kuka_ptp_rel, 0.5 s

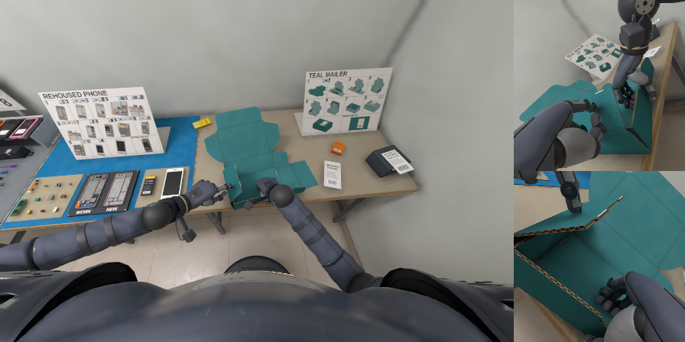R joints 3 9 -38 107 -3 -69 21, 425 -19 839, -1 0 -100, 94 35 -1, 42, tips 15 19 124, 21 78 125, 4 74 125, -12 71 121, -27 73 109. L joints 7 65 -55 127 -5 -21 51, 379 147 915, 28 -25 -93, -69 62 -38, 0, tips 33 -78 95, 29 -114 120, 5 -41 64, -10 -38 59, -22 -37 55. Torso joints 810. Base. Head 1 57. Camera 118 1 1508, 54 1 -84, 2 -100 0

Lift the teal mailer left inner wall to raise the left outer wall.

R: GRIP(26.4)
L: PTP_REL {A1 -33.39, A2 7.31, A3 31.36, A4 -3.01, A5 -16.15, A6 16.54, A7 14.84}
L: SET_index({index_x 0.6, index_y 2.7, index_z 0.6})
